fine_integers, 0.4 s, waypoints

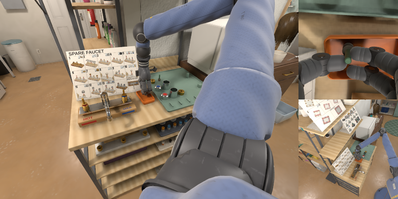R 529 -657 34, 0 1 -100, -83 56 0, 1, tips 0 -13 159, 15 11 160, -15 9 159. Base. Head -56 37. Camera 101 -80 520, 44 -66 -61, -83 -56 0
52892,-65680,3439,-14703,27706,65,66,0,-1317,15854,1517,1144,16035,-1517,853,15938,0,0,0,-9790,6501

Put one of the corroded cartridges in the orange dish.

52903,-65643,4380,-14704,27705,70,1306,0,-1996,15849,1517,1825,16032,-1517,1655,15987,-2,0,0,-9784,6502
